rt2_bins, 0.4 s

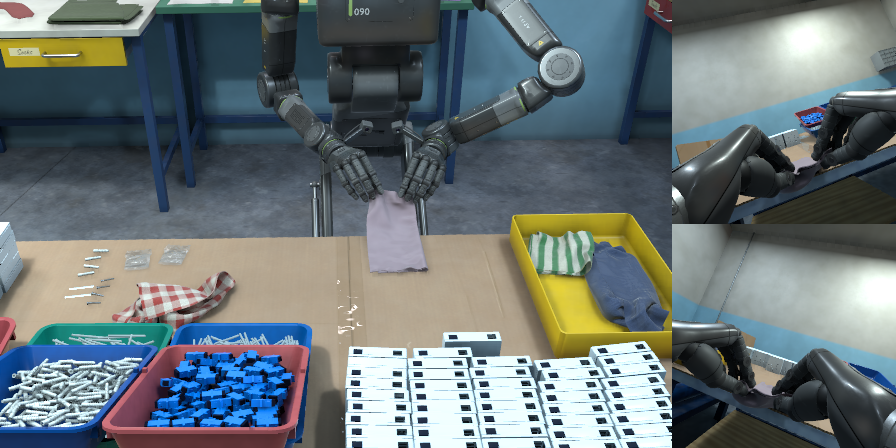R 409 -32 58, 66 48 -58, 66 0 75, 0, tips 14 39 125, 24 50 126, 3 51 125, -12 46 122, -28 49 109. L 414 30 54, 65 -47 -59, -67 0 -74, 0, tips 14 -39 125, 21 -51 126, 4 -51 126, -12 -47 122, -28 -49 109. Base. Camera 1722 -158 808, -85 3 -53, 4 100 -1

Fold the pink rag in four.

0 127 130 128 128 130 131 255 128 128 128 128 128 128 128 128 128 128 128 128 128 128 128 128 128 128 128 128 128 255 128 128 128 128 128 128 128 128 128 128 128 128 128 128 128 128 128 128
